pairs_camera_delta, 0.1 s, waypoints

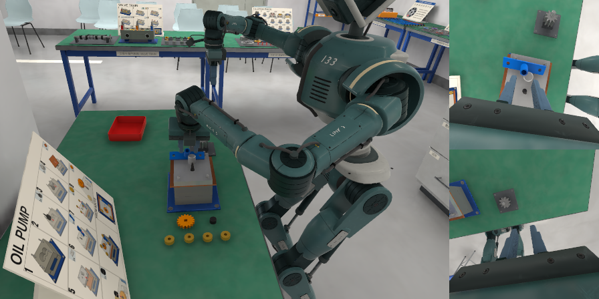R -44 -262 1147, -4 85 52, -14 -52 84, 26. L -108 -4 911, -13 55 83, 99 1 14, 32. Base. Camera 638, 4 -85 -52

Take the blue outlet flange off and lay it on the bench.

R: position x=+0 y=+0 z=+0 rotation rx=-0.1 ry=-0.1 rz=+0.2 | L: position x=-5 y=-4 z=+10 rotation rx=+5.6 ry=-0.4 rz=+1.2 | base forward=+0 left=+0 turn_left=+0.0
